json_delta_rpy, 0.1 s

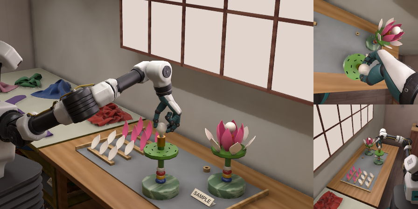R 384 -582 279, -31 26 -91, 70 -58 -41, 32, tips 15 23 124, 24 70 126, 6 70 125, -10 42 56, -22 41 51. Base. Camera -904 -1471 915, 77 55 -33, 58 -81 1

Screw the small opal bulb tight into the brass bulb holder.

{"arm": {"position": {"x": -0.5, "y": -0.1, "z": -0.9}, "rotation": {"roll": 0.0, "pitch": -0.2, "yaw": -10.9}, "grip": 0.18}}
